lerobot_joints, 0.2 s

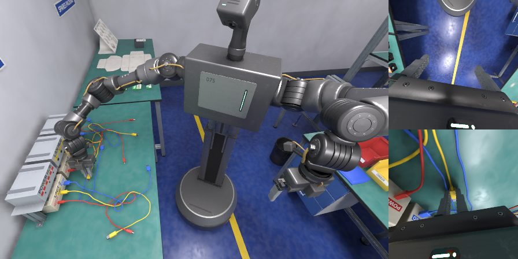R joints 36 65 -54 69 -58 -6 54, 462 -587 20, 20 11 -97, -48 88 0, 14. L joints 133 44 -117 133 -73 24 -156, 401 292 382, 0 0 -100, -49 87 0, 110. Torso joints 858. Camera 735 77 883, -67 -22 -71, -35 93 5
{"right_j1.pos": 35.7, "right_j2.pos": 65.0, "right_j3.pos": -53.5, "right_j4.pos": 68.8, "right_j5.pos": -58.2, "right_j6.pos": -5.8, "right_j7.pos": 53.9, "right_grip.pos": 13, "left_j1.pos": 133.0, "left_j2.pos": 44.3, "left_j3.pos": -117.4, "left_j4.pos": 132.8, "left_j5.pos": -72.9, "left_j6.pos": 24.5, "left_j7.pos": -156.0, "left_grip.pos": 100, "t1.pos": 857.6}

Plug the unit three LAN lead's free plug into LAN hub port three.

{"right_j1.pos": 35.9, "right_j2.pos": 65.3, "right_j3.pos": -53.4, "right_j4.pos": 69.3, "right_j5.pos": -58.5, "right_j6.pos": -5.9, "right_j7.pos": 54.2, "right_grip.pos": 0, "left_j1.pos": 133.0, "left_j2.pos": 44.3, "left_j3.pos": -117.4, "left_j4.pos": 132.8, "left_j5.pos": -72.9, "left_j6.pos": 24.5, "left_j7.pos": -156.0, "left_grip.pos": 100, "t1.pos": 857.7}
